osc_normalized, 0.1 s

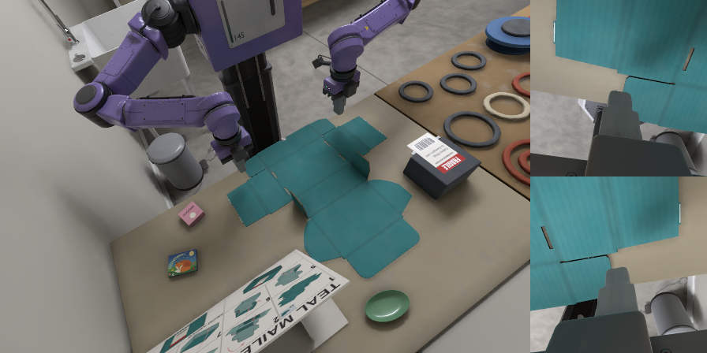R 435 -238 71, 1 0 -100, 8 -100 0, 0. L 404 122 70, 1 0 -100, 9 -100 0, 0. Base. Camera 890 -285 653, -55 13 -83, 44 88 -15

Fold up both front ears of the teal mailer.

[0.000, 0.000, 0.000, 0.000, 0.000, 0.000, 1.00, 0.000, 0.000, 0.000, 0.000, 0.000, 0.000, 1.00, 0.000, 0.000, 0.000]
